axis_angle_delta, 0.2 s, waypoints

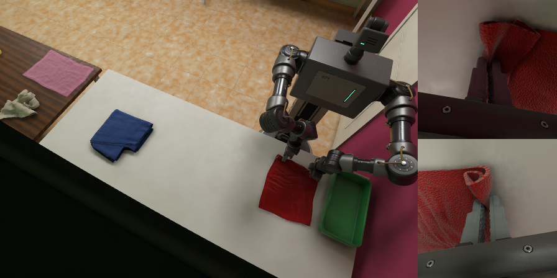R 389 -48 24, 27 0 -96, -96 0 -27, 8. L 398 117 30, -21 0 -98, 98 0 -21, 4. Base. Camera 1048 -227 1272, -41 -20 -89, -45 90 1

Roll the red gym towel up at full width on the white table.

right position: -1.3 0.0 0.3; rotation: 0.00 1.00 0.00 15.9; gripper: 0.5
left position: -0.6 0.0 -0.1; rotation: 0.09 -0.98 0.16 0.4; gripper: 0.2
base: 0.0 0.0 0.0
